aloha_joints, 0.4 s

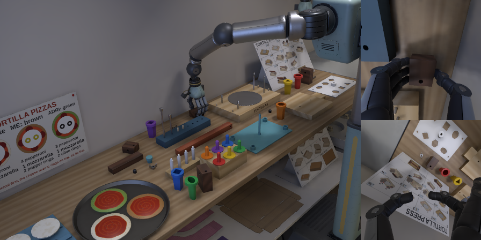R joints 137 56 -132 113 -80 22 9, 474 -353 321, 0 0 -100, -64 77 0, 28, tips 0 -24 129, 23 102 129, 0 22 131, -23 103 129. L joints 86 39 -123 61 -57 13 -66, 603 401 31, -1 0 -100, 100 -6 -1, 47, tips 0 35 145, 23 -30 147, 0 -30 147, -23 -30 147. Torso joints 868. Base. Camera -747 1620 949, 68 -56 -47, -66 -75 -8
[1.496, 0.678, -2.144, 1.067, -0.992, 0.232, -1.154, 0.37, 0.000, 0.035, 0.145, 0.023, -0.030, 0.147, 0.000, -0.030, 0.147, -0.023, -0.030, 0.147, 2.386, 0.977, -2.309, 1.964, -1.388, 0.379, 0.160, 0.23, 0.000, -0.024, 0.129, 0.023, 0.102, 0.129, 0.000, 0.022, 0.131, -0.023, 0.103, 0.129, 0.868, 0.000, 0.000, 0.000]

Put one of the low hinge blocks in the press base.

[1.510, 0.689, -2.142, 1.086, -1.003, 0.228, -1.153, 0.23, 0.000, 0.005, 0.135, 0.023, -0.015, 0.143, 0.000, -0.015, 0.144, -0.023, -0.015, 0.143, 2.387, 0.978, -2.309, 1.966, -1.389, 0.379, 0.161, 0.23, 0.000, -0.025, 0.129, 0.023, 0.103, 0.129, 0.000, 0.022, 0.131, -0.023, 0.102, 0.129, 0.868, 0.000, 0.000, 0.000]
